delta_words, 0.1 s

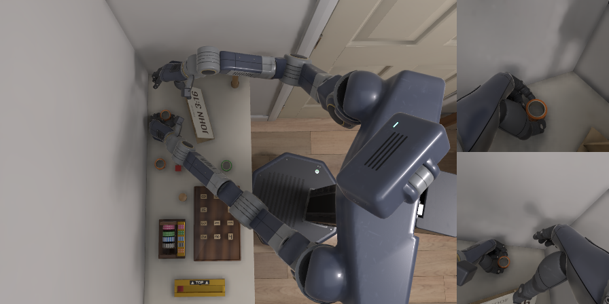R -189 1213 398, -9 97 -24, -94 0 35, 96, tips 15 -12 123, 21 106 124, 4 106 125, -13 107 122, -28 104 102. L -241 1391 356, 10 74 66, 99 0 -15, 24, tips 16 -19 124, 15 -72 125, 7 -44 74, -10 -40 65, -21 -39 59. Base. Camera 1405, 0 99 15, 100 0 0

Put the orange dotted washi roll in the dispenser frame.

R right 0t500500500i500500500 L right 0 tipaway 0 close 16t500489498i501509498m500500498r500500498l501500497 B500500500
